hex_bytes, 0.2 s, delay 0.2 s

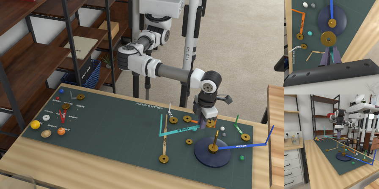R 245 886 814, -1 100 0, 28 1 -96, 11. Base. Camera 1086, 0 66 75, 100 0 0

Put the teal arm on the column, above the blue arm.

85C86381A808804779FF8800800800
